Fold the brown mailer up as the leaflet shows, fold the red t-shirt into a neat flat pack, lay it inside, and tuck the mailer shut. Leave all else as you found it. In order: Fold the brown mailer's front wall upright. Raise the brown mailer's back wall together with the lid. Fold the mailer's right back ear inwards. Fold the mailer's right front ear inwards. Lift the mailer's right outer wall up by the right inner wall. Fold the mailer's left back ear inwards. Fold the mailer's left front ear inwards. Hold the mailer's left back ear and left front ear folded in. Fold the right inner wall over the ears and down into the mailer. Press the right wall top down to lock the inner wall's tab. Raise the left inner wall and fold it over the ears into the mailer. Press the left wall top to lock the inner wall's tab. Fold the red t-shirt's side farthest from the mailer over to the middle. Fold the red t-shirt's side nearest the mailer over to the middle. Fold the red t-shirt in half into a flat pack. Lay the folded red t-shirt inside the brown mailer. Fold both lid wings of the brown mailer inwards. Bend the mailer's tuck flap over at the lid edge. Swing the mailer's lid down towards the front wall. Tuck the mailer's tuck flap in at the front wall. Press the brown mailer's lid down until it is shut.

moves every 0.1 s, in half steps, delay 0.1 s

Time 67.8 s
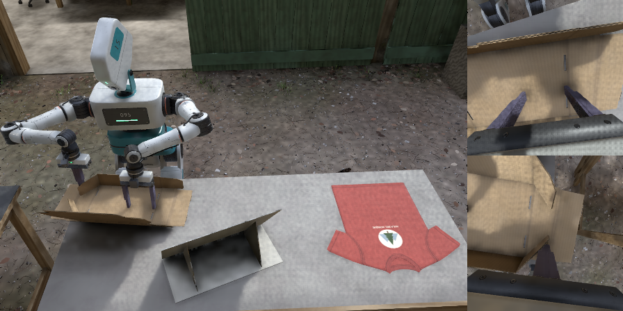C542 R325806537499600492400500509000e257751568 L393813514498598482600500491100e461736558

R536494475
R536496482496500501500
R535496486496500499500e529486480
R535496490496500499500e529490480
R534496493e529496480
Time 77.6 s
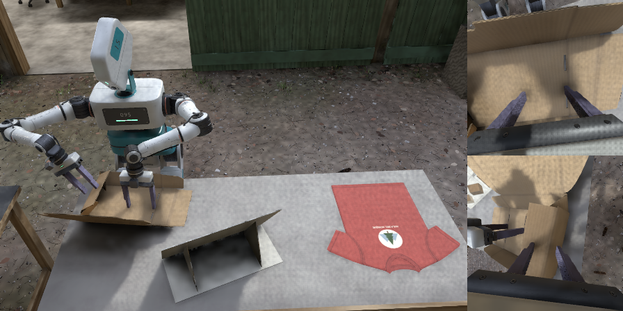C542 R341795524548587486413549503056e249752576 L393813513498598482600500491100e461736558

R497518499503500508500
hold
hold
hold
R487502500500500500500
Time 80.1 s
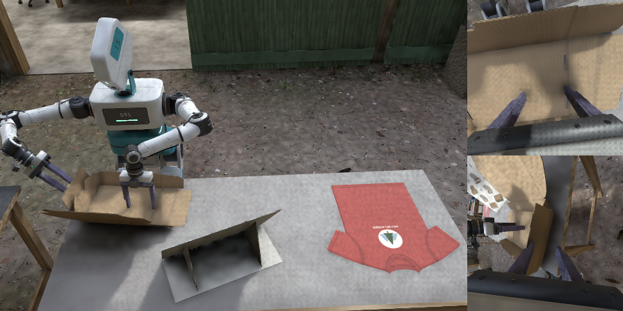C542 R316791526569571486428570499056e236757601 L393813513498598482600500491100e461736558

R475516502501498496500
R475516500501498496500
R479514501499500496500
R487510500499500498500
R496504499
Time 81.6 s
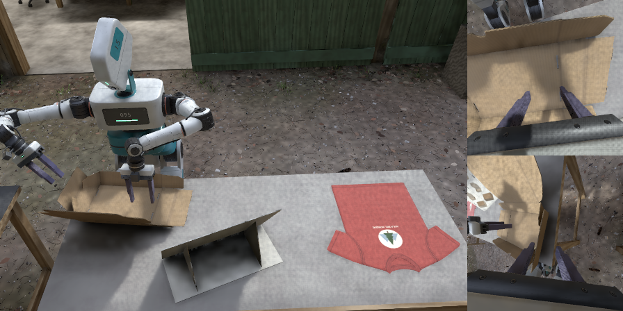C542 R309779526555582486417556502056e237752598 L396803514498598482600500491077e464732560

R552486493503502522500 L552474472499496511500
R551488495503502522500 L550472473499496511488
R549488496501502523500 L549472471499496509500
R549486494501502523504 L550474473499496509487
R551486494503502520500 L552474472499496511500
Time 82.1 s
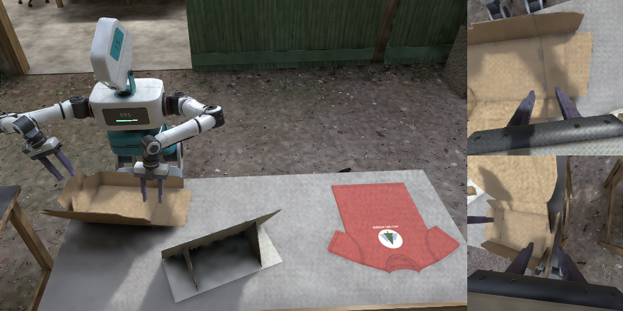C542 R322775525536592487407537505065e246746581 L410795506489598481599510494043e474733566

R553488495503502520505 L549474469499496511487
R555504494503502520500 L538488456498498513500
R561524492503502520505e562472452 L529502442497498516486
R563532492502502518500 L525510435498496520500
R563530494500502519505 L522508434498496520487
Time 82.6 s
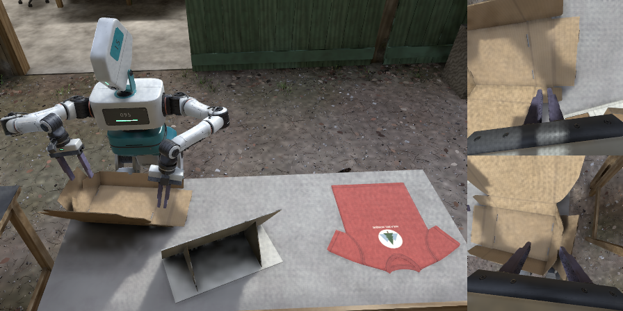C542 R340778523515598489402516508075e266736563 L422792492474594480597526498013e479738568

R563530494500502519500 L522508434497498518500
R561532494501502516500 L520508434496498518500
R541542490501500510500 L511514446
R520554489499500504500 L499518460499498503500
R508560487 L492520465
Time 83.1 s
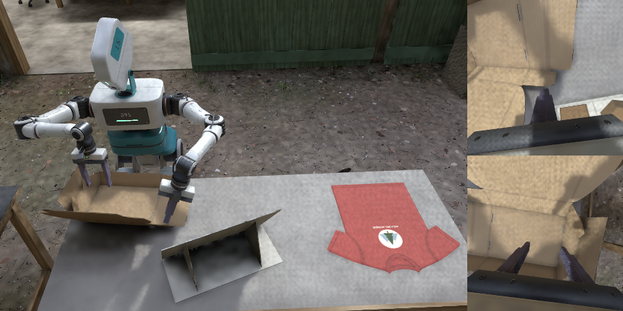C542 R353789521501599490400502509080e283735554 L426795476463590478593538499000e473744562

R508560487501500502500 L494520468
R510560486 L492524482
R510560486 L487526494e495504497
R510558486498500501500 L483528499
R509556489499500503500 L484528501
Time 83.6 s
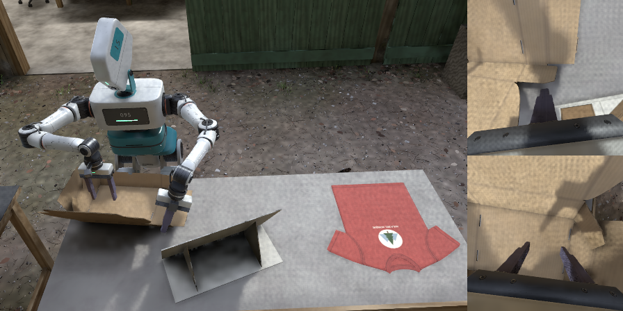C542 R355805517500599490400501509080e286743552 L423802472464590477593537499000e469746559

R506540494 L484530503
R501522497 L486526503
R500512500 L492516501
R500512500
R500512500
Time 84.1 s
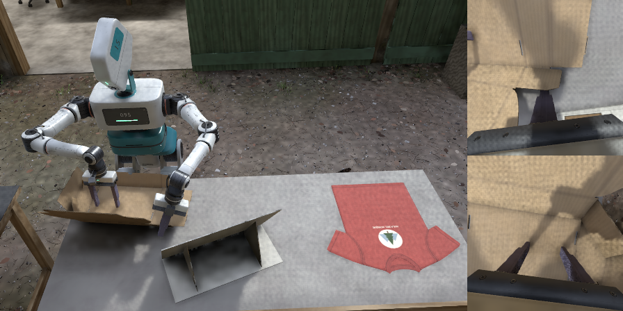C542 R356812516499599490400500509080e287747551 L420807472464590477593537499000e468748559

R500510500 L500500500
R500508500
hold
hold
L511502521
L520504542502500499500
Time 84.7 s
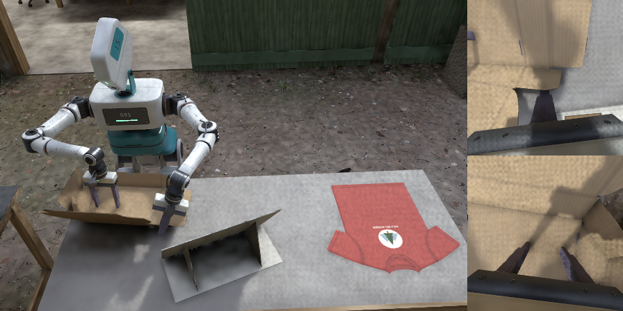C542 R356813516499599489400500509080e287747551 L421807474464590477593537499000e471748560

L522504547505500496500
L520506548508498491500
L512502549507498489500
L506500549506498487500
L500496544506498485500
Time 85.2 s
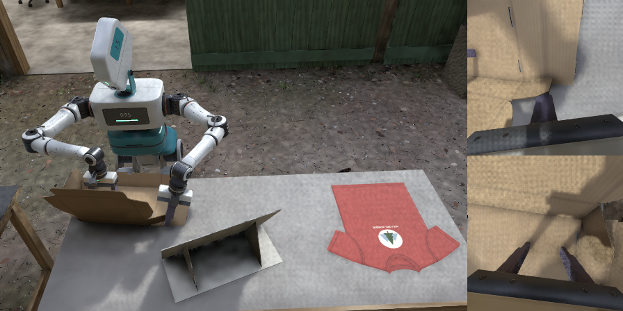C542 R356813516499599489400500509080e287747551 L425807486470593480595531502000e478746566

L495492542506498485500
L490490539504498486500e499474504
L483490537504498486500e494474502
L475492534504498488500e488478496
L470492531503498489500
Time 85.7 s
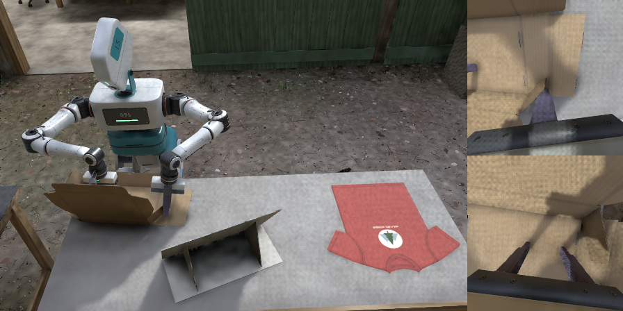C542 R356813516499599489400500509080e287747551 L422805497483597483598518505000e480741568

L467492526501498489500
L461492522499498490500
L453492516
L451494510
L454498503
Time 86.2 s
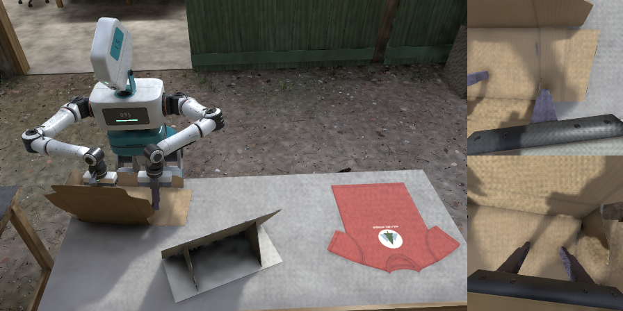C542 R356813516499599489400500509080e287747551 L410803503492598483599510507000e473735564

L460500499
L467500496
L475500496
L486500496
hold
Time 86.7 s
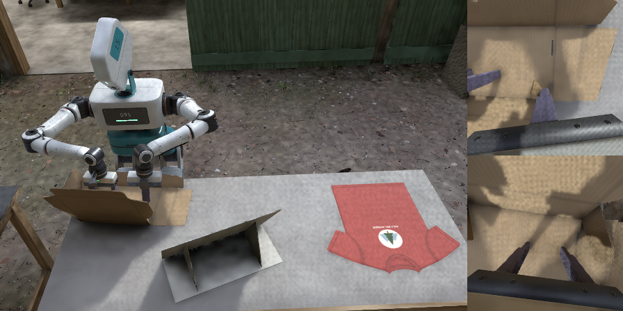C542 R356813516499599489400500509080e287747551 L402803503492598483599510507000e467735561

hold
hold
L515502499503498501500
L530500501503496501500
L536500501503494501500
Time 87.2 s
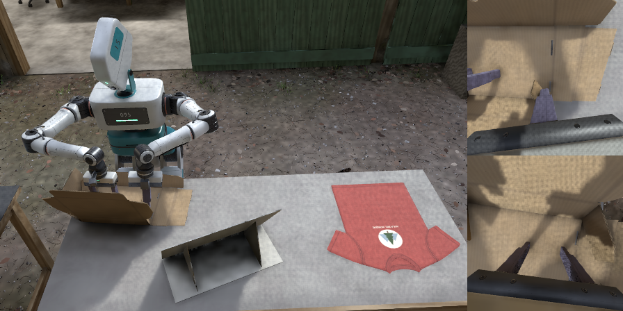C542 R356813516499599489400500509080e287747551 L404803503491598484599510508000e468735561

L534500499503494503500
L535500499503494503500
L536500501503494501500
L537498504503492501500e523496518
L540498506503490503500e526496521
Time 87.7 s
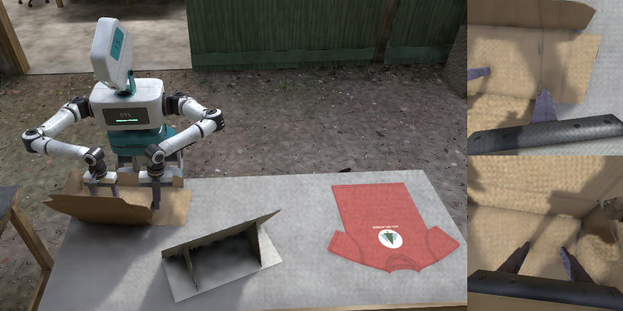C542 R356813516499599489400500509080e287747551 L414802503490598485598512514000e474737565

L542498505503488503500
L542498505503488503500
L542496505503488503500
L540494512505488503500
L528486539507480502500
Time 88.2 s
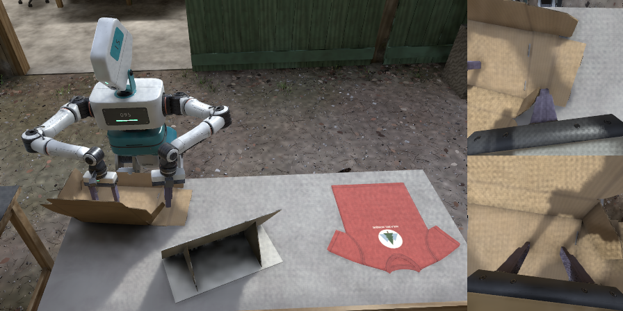C542 R356813516499599489400500509080e287747551 L427801506488598487595515526000e483737572

L514478567509474501500
L508472582509472501500
L509472583509470501500e532486544
L509472583511470503500e527486544
L506476582511470503500
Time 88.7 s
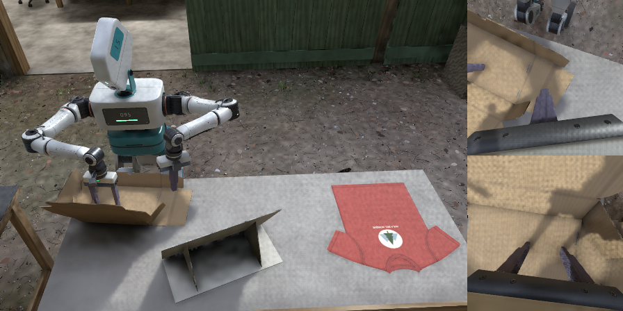C542 R356813516499599489400500509080e287747551 L430794527489599491584514552000e492734584

L505488577509474501500
L503500571509476501500
L502508569509478501500
L500508563506480500500
L500512551504484501500
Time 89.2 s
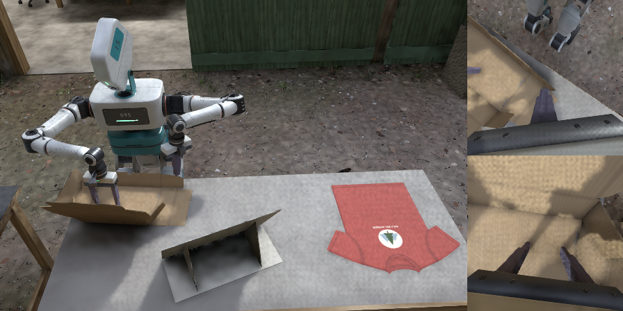C542 R356813516499599489400500509080e287747551 L430793547489599495570511571000e498736593

L499518536503488501500
L501522529503490501500
L500524525503492501500e507504515
L496530512502494499500
L491538499502496499500
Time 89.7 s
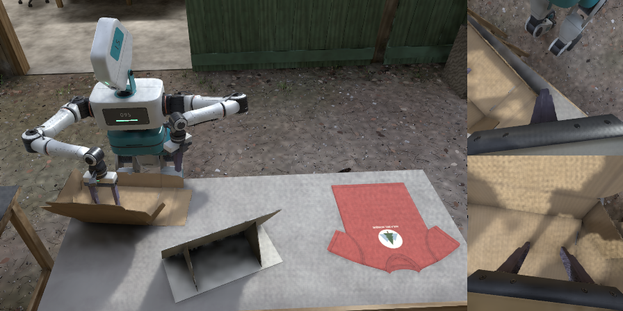C542 R356813516499599489400500509080e287747551 L430799555489599495563510577000e501738598

L489544491500496500500
L489540491500496500500
L492524496
hold
hold
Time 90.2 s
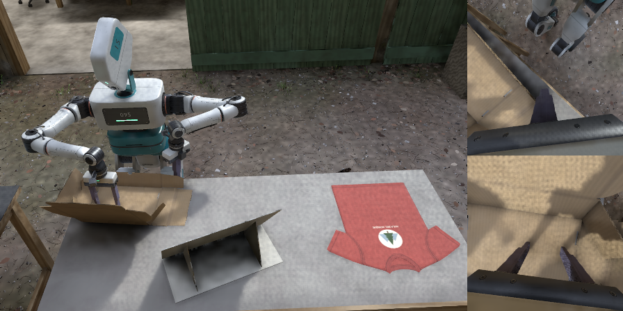C542 R356813516499599489400500509080e287747551 L428807553489599496561510579000e500740594

hold
L507502477501492502500
L511504458501486502500
L510504454503486501500
L506502456503486501500
L502496457501486502500
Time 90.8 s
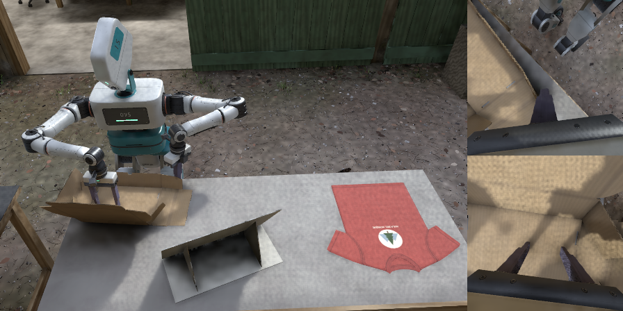C542 R356813516499599489400500509080e287747551 L430808546489599496554510584000e499740592

L496492457501486502500e487488481
L490490457501486504500e482484477
L484490459501486504500
L478492461501486504500
L471492463501488504500
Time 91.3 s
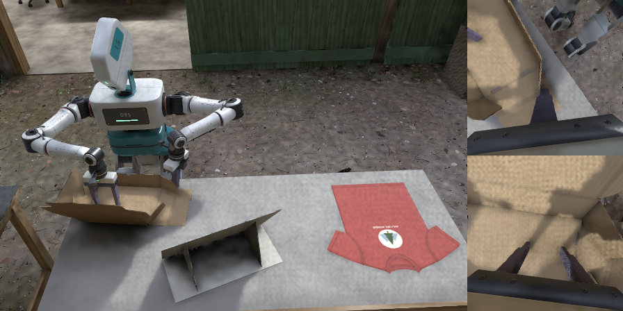C542 R356813516499599489400500509080e287747551 L428806534486599496541509591000e493737584

L465494470501488504500
L459494473501486504500
L459494480503486503500
L460496486503486501500
L460496492501486502500
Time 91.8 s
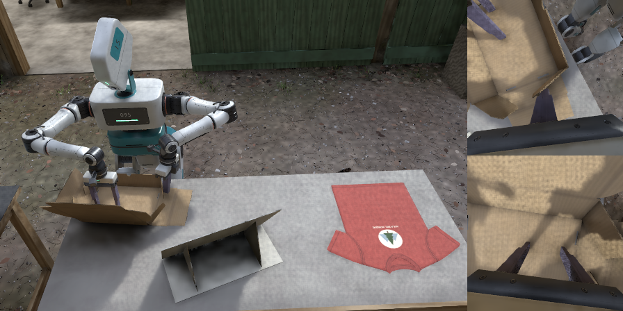C542 R356813516499599489400500509080e287747551 L419804527484599497530508595000e487735577

L459498497501486504500
L462498500501488504500
L465500503503488503500e484488489
L470502506503488501500
L479502505500490500500
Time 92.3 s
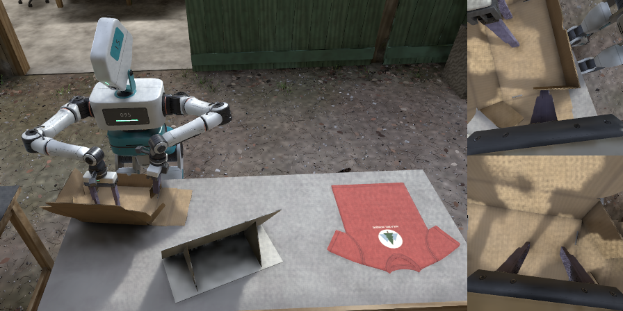C542 R356813516499599489400500509080e287747551 L407803527482598497516506598000e480732571

L489502504
L496502501501498502500
hold
hold
L520498496502500499500
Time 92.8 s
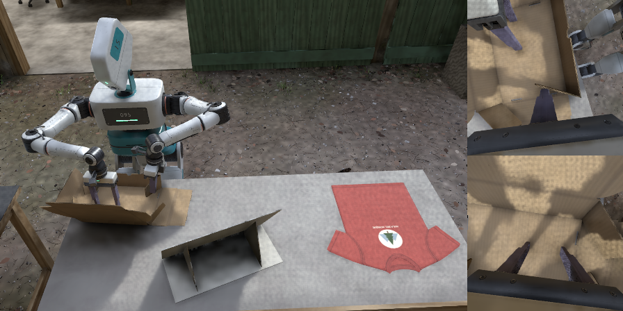C542 R356813516499599489400500509080e287747551 L405803527482598496512506599000e480732571

L541498490501498497500
L551498487
L551498487499498498500
L552494485501498496500
L555490482502498493500
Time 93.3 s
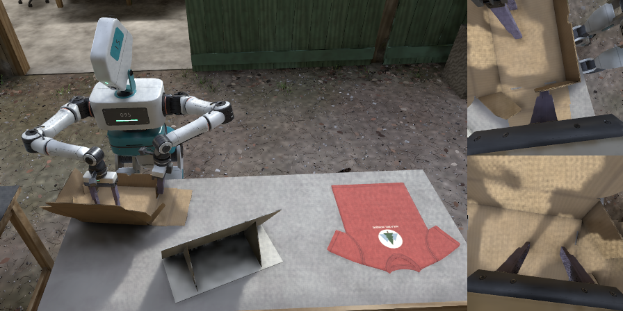C542 R356813516499599489400500509080e287747551 L416803525484599496511506599000e485734576

L557490481501498491500
L554488480501496491510
L532476483502498493507e494484500
L508464487503500495510e483476493
L496460489503500495500
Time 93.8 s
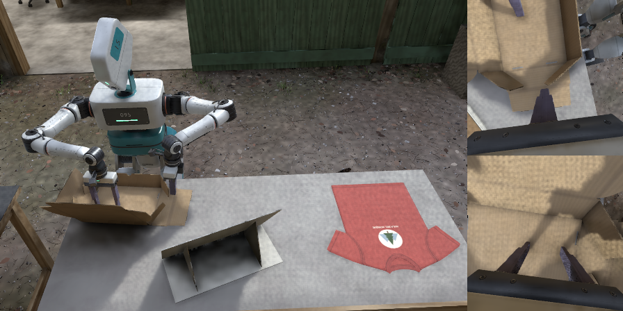C542 R356813516499599489400500509080e287747551 L428799520489599497509504599000e486733577

L496462489500500494511
L496460489500500494500
L494462487501500496537
L488478489501500496500
L485494492501500496530
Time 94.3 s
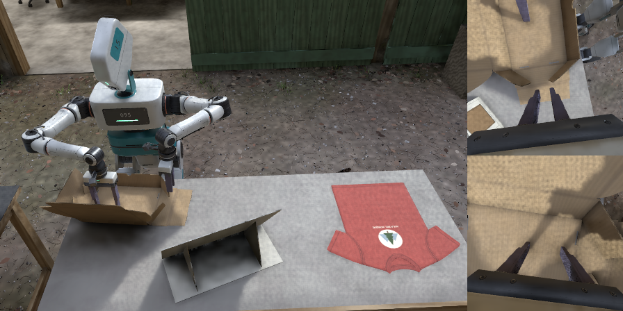C542 R356813516499599489400500509080e287747551 L427787517494600498509502600037e481727574

L483502493
L480502492501500497531
L480500492501500496500
L479502494501500496531
L481502494
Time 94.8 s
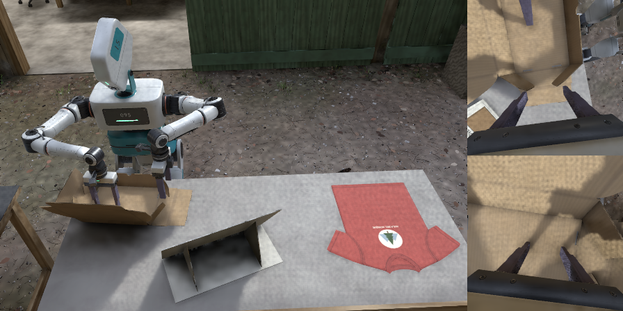C542 R356813516499599489400500509080e287747551 L422786515498600499510501600093e475725570

L483500493501500497500
L488500496
L495502497
hold
hold
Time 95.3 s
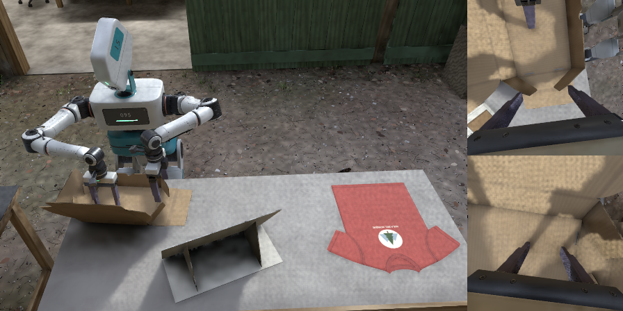C542 R356813516499599489400500509080e287747551 L419787514500600500510500600119e471725568

L500516500
L498532501
L500530500
L500518500
L500512500
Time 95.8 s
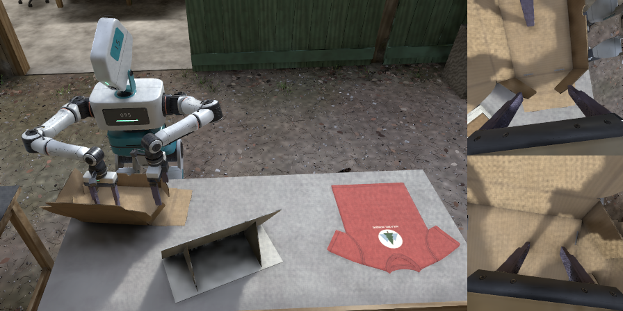C542 R356813516499599489400500509080e287747551 L419792514500600500510500600119e472727567

L499512498500500500491
L499510498
L500512500502500499483e497498499
L498514501e497498499
L497510499501500502494
